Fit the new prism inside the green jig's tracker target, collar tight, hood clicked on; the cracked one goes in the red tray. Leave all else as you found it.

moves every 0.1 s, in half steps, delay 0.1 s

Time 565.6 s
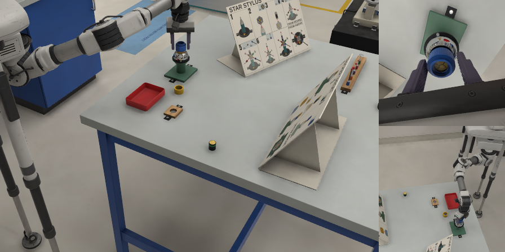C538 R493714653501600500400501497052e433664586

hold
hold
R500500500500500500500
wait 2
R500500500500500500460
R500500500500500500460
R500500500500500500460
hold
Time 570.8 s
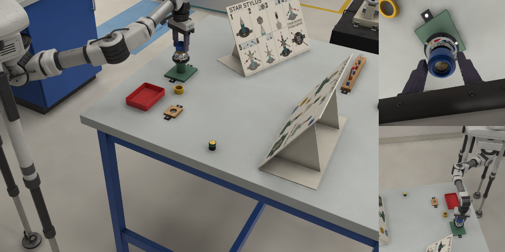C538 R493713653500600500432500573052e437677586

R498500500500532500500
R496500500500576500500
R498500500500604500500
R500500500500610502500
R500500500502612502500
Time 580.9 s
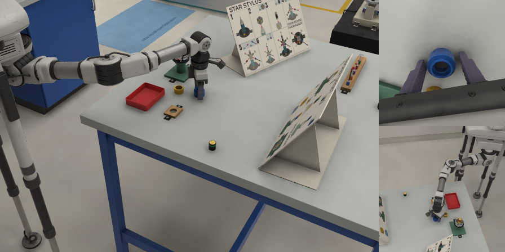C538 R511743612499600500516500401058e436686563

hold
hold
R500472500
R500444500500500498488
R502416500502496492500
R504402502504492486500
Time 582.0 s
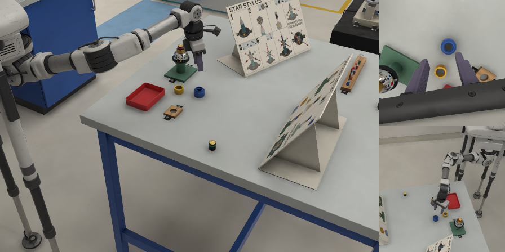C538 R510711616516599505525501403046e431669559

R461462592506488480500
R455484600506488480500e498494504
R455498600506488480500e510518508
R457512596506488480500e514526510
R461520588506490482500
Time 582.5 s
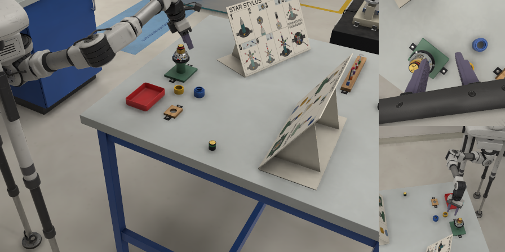C538 R500702640533593514536501407046e430666560

R473532560504492486500
R486540532504494490500
R496536512
R500526504
R500512500
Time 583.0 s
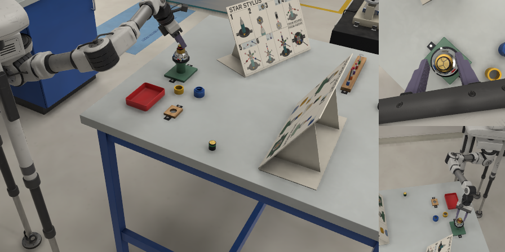C538 R494710654542588520542500409046e432670561

hold
R500500498
R500500500500500500460
R500500500500500500460
R500500500500500500460
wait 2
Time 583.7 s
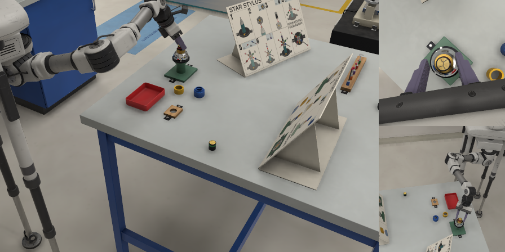C538 R494711654542588520542500409046e432671561

R500500500500500500468
hold
hold
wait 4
R498474500
R494450492500502500500
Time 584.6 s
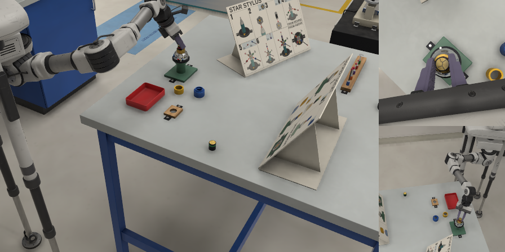C538 R494711654542588520542500409024e432671561

R474444464500506500500
R457460434500510500500
R443480413500512500500e461490418
R439500407500514502500e465522412
R437514405500514502500e463534412
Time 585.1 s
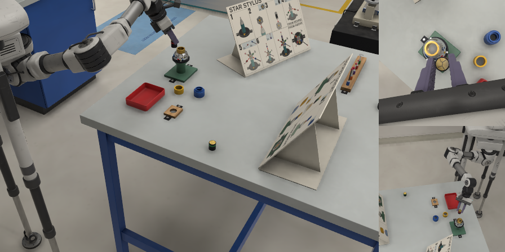C538 R486701642544588517536500407024e425665550

R439524407500512500500
R439530407498512500500
R439536409498514502500
R443548413500514502500
R449556421500512502500
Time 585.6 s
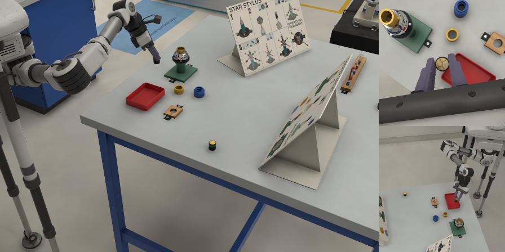C538 R469707618546588512525500403024e412672528

R459562438500510502500e447522447
R470562456500510500500e458510466
R482556476500508500500
R492544488500506500500
R498526496
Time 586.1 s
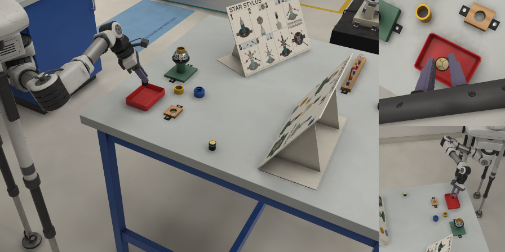C538 R459722604546588508516500401024e400677515

hold
hold
hold
R500522500
R500544500
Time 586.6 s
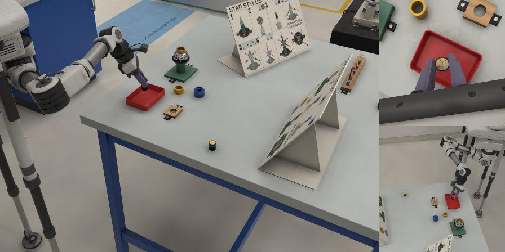C538 R459726603547588507515500401024e400678515

R500552500
R500544500
R500530500
R500518500
R500508498
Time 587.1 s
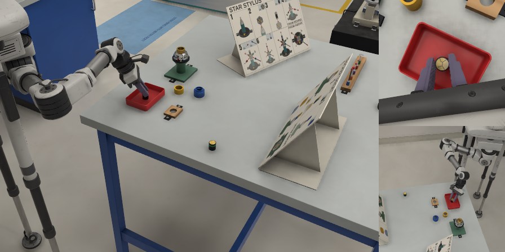C538 R459737603546588507515500401024e401683514

hold
R500502500
hold
R500502500498500500515
hold
hold
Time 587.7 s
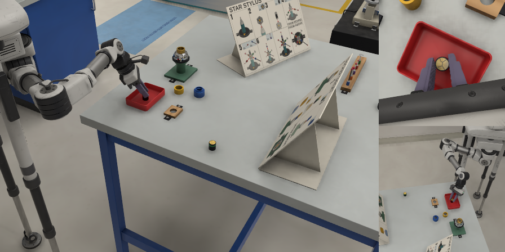C538 R459737603547588507515500401024e401684514

hold
hold
R500498500
hold
hold
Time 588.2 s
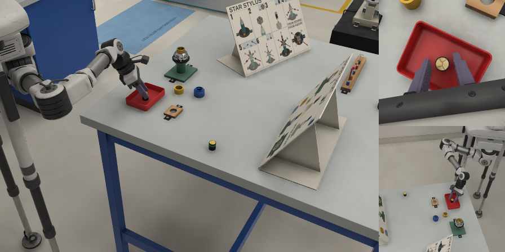C538 R459737603547588507515500401039e401684514

hold
R502474498500502500507
R508448490500504500500
R530442464500508500500
R555452437500512500500
R569470421500514498500
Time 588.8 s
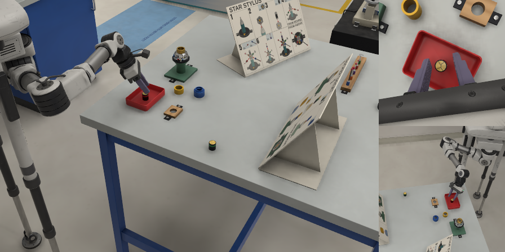C538 R462729600547588505512500401041e400680514

R575484415500514498500
R575496411500516498500
R577500411500516496500
R577500411500516496500
R575500413500516498500
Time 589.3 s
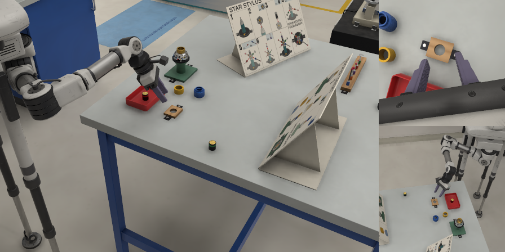C538 R481725578548588499498500400046e395681510

R575500413498516498500
R577500413498514496500
R577500413498514496500
R575502413500516496500
R575504413500516498500
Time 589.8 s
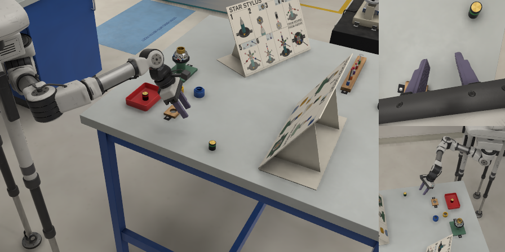C538 R502725554549587492485500401046e397684511

R573506415500516498500
R565512427498514496500
R555518441498512496500
R538524458498508498500
R524528474500506498500
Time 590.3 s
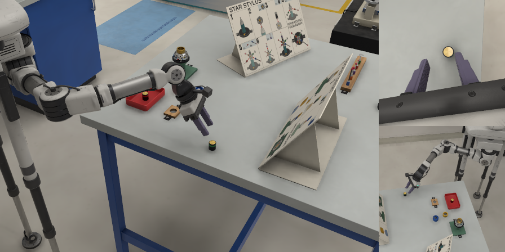C538 R519727534549586485472500404046e405687516

R512518490
R504506498
hold
hold
R500520500
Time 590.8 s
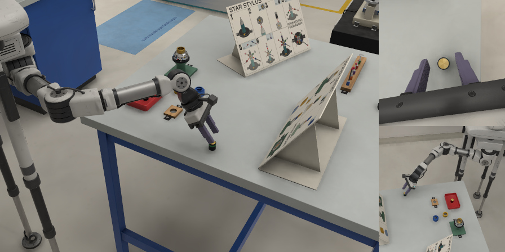C538 R522731530550585484469500405046e406689517

R502538502
R502538502
R502526502
R500512500
hold
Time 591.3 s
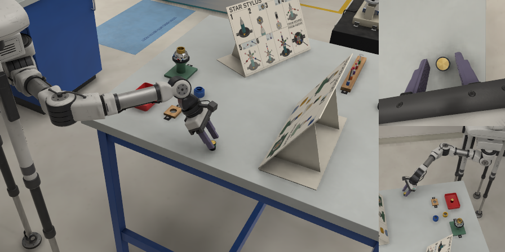C538 R523738530550585484469500405046e407692517

hold
R500500500500500500460
R500500500500500500460
R500500500500500500460
hold
R500500500500500500460
R500500500500500500471
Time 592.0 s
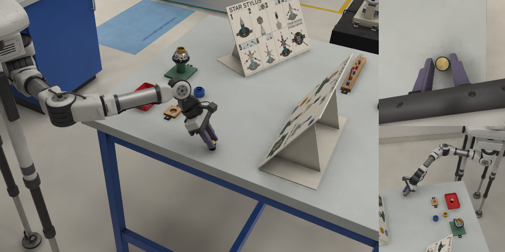C538 R523738530550585484469500405025e407692517

hold
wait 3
R500472500
R498444504500496500500
R494418522500490500500
R492410544500486500500
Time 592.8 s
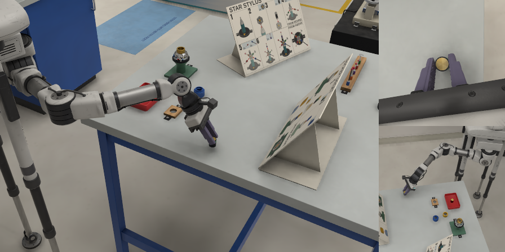C538 R523733531550585485470500405024e406690517

R485418570500484500500
R481438590500482500500
R477456604500482500500
R475468610500482502500
R475476612500482500500
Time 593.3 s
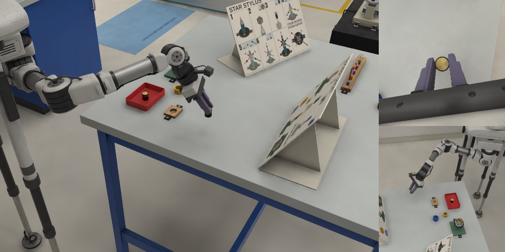C538 R518714550552585492484500401024e407680519

R475480612500482500500
R475480612500482500500
R473480614500480500500
R473482614500482500500
R475480614502482500500
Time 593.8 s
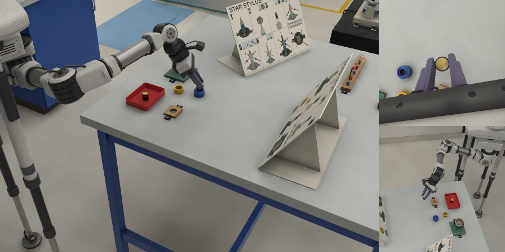C538 R511709579552585500501499400024e411676525

R475480612502482502500
R473482612500482502500
R473482612500482500500
R473482614500482498500
R473484614500482500500
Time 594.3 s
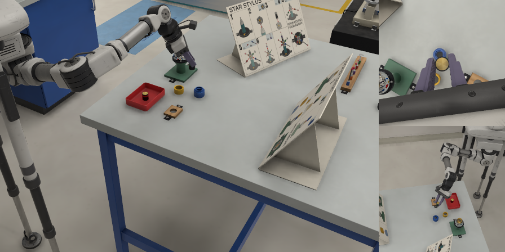C538 R504704609551585509517500402024e419672535

R473486614500482500500
R473490612502482500500
R473494612502482500500
R475504606500482500500
R477516596500484500500
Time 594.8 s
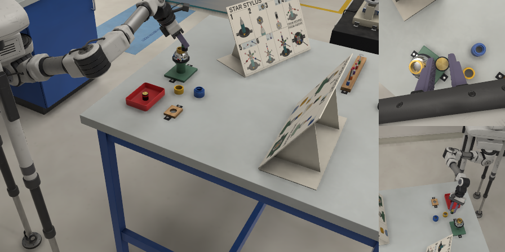C538 R497701639549585517533500406024e427669551

R483528564500488500500
R492536532
R498530510502496500500
R498518504
R500508500
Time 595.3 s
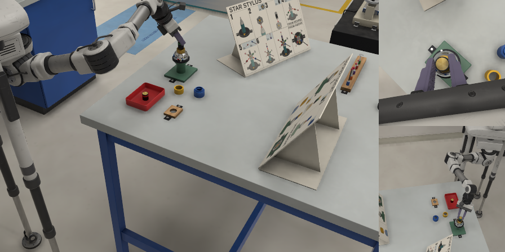C538 R494707654547585522542500409024e431671559

hold
hold
hold
R500506500
R502510500
R502512500
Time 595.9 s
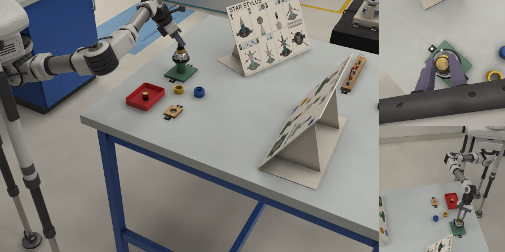C538 R494708654547585522542500409024e431672559

R500510500
R500510500
R500510500
hold
hold
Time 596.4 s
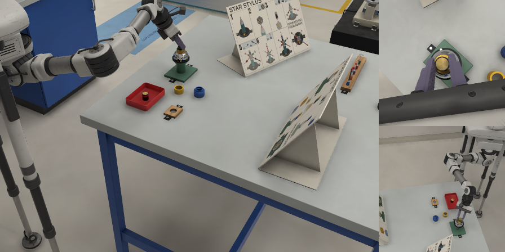C538 R494711654547585522542500409024e432673558

R500502500
R500504500
hold
hold
R500504500498500500517
R502502500
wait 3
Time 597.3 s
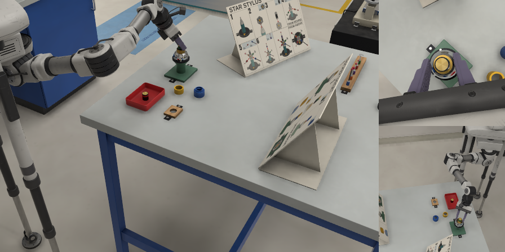C538 R494712654547585522542500409041e432673558

hold
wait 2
R500476496500502502521
R504456488500504506500
R516454462496506512500
R531468432494510518500
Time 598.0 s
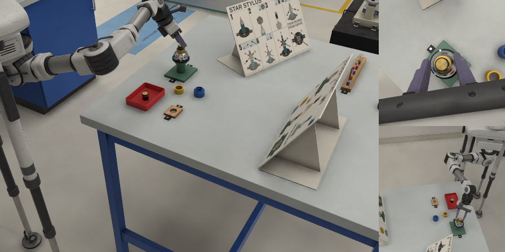C538 R494707652546586521541500409043e431671559

R539482412494512522500
R541494406494512524500
R543506406492512524500
R541516408492512524500
R537536414492512524500
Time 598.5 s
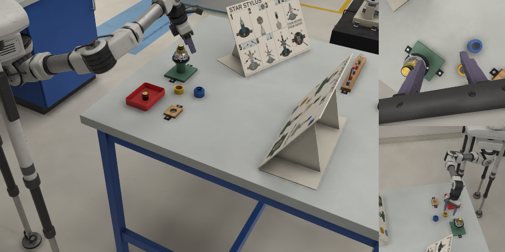C538 R503702633532594513533502405062e430670557

R533556424494512522500
R525576442494512522500
R514588460492512522500
R506582478492510520500
R502570488494508516500
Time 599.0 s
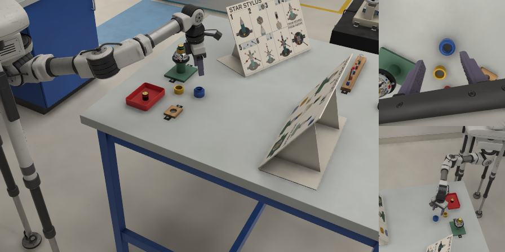C538 R511718613510599504521502402062e433677560

R498556496496506512500
R496542498496506508500
R498522500
hold
hold
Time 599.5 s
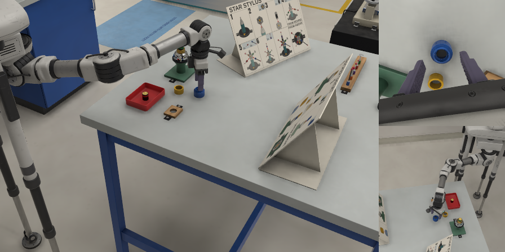C538 R511732612500600500515500401062e436683564

R500520500
R502540500
R500546500
R500538500
R500528500
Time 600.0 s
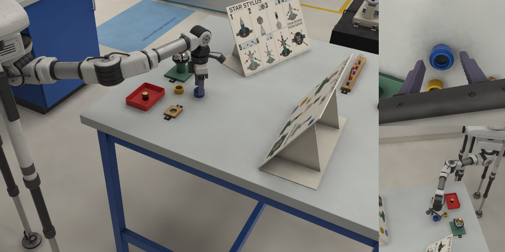C538 R511738612500600500515500401062e436686563

R500520500
R500512500
R500504500
hold
R500498500500500500460
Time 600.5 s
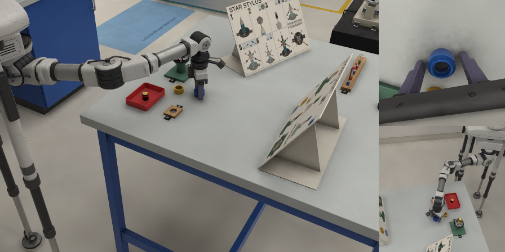C538 R511743612500600500515500401062e436688563

R500498500500500500460
R500500500500500500460
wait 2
R500500500500500500460
R500500500500500500490
R500500500500500500490
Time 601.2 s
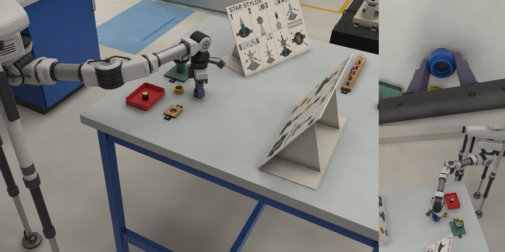C538 R511743612500600500515500401042e436688563

R500500500500500500490
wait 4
R500476500500490500500
R500452500500482500500
R500438500500472500500
R500440500500464502500
R500440502500462500500
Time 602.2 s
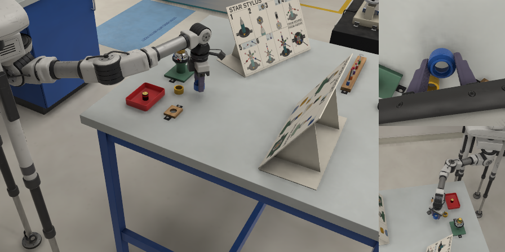C538 R511733612500600500530500405042e436685564

R498440502500462500500
R498438502500462500500
R498440508500462500500
R494442514500462500500
R490444520500462500500
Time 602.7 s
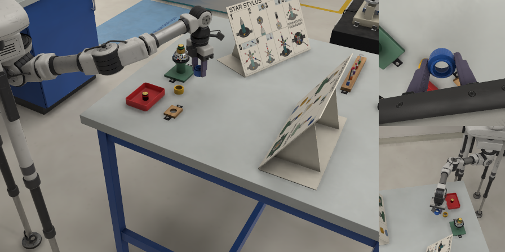C538 R511717613500600500561500421042e435677567

R488448526500462500500
R484454534500460500500
R482462542500460500500
R480470546500462500500
R477478552500462500500
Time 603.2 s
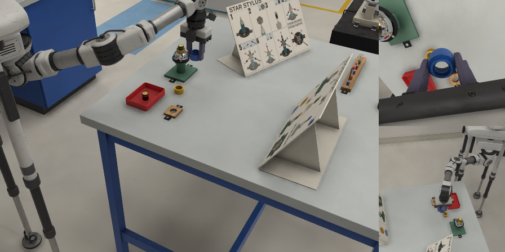C538 R507705622500600500585500448042e435671573

R475486554500462500500
R473492556500462500500
R473498556500462500500
R473502556502462500500
R475504556502462500500
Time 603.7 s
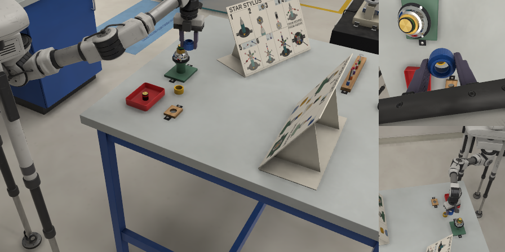C538 R500702636500600500598500481042e435669579

R475506554500462500500
R475510554500462500500
R477518552500462500500
R480526546500464500500
R488536528500474500500
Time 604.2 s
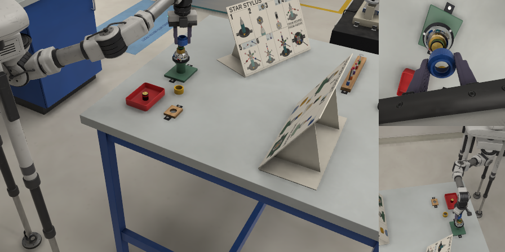C538 R494705650500600500599500516042e436671585

R494540512500486500500
R500532500
R500518500502498500500
R500508500
hold
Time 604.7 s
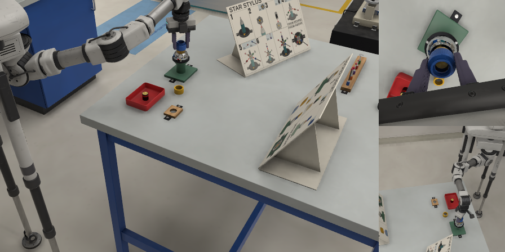C538 R493712653500600501597500526042e437675585

hold
R500506502
R500506504
hold
R500504504
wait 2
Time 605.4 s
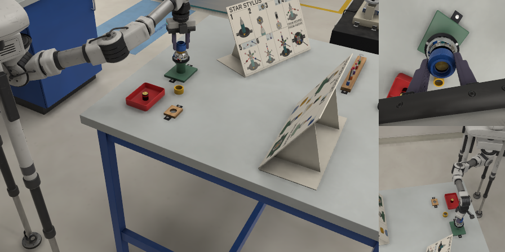C538 R493713653500600500597500526042e437675585

R500500500
R502504498
hold
R500506498500508500500
R500506498500542500500e502506496
R498506498500580500500
R498506498500600502500
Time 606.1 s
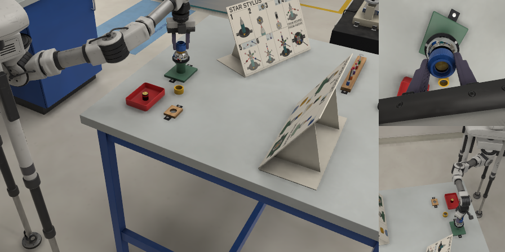C538 R493713653500600500600500506042e437676585

R496506500500604502500
R496506500498604502500
R496504500500604502500
R494504500500604502500
R494504502500604504500
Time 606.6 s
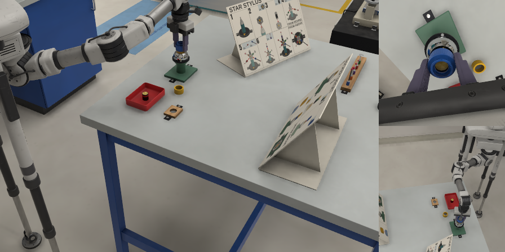C538 R493713653501600500564499423042e437674584

R494504502500604504500
R494504504500604504500
R494504504502604504500
R496504504502604504500
R496504506502604502500
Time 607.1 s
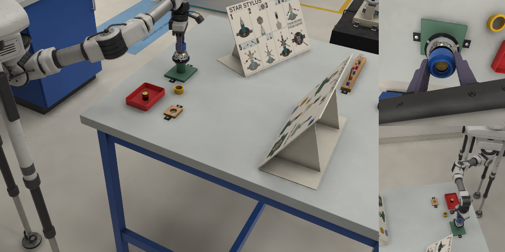C538 R493713653501600500476500403042e436672585

R496504506502604502500
R496504506502604502500
R498504508502604502500
R498504508502604502500
R500504508502602502500e500500504
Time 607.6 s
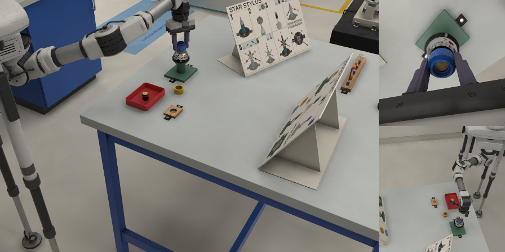C538 R493714653501600499407500463042e435669585

R500504508502602502500
R500502508502598502500
R500502508502562502500
R500502508502524502500
hold
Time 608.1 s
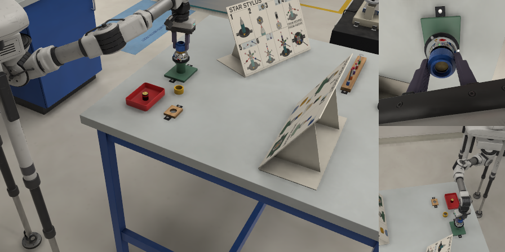C538 R493714653500600499406500535042e435668586

hold
R500502502500500500500
hold
hold
hold
R500500500
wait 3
R500500500500500500510
R500500500500500500509
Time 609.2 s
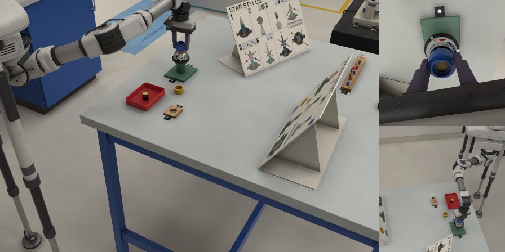C538 R493714653500600499407500536042e435668586

hold
hold
hold
R500502502502472500500
R500502504502428500500
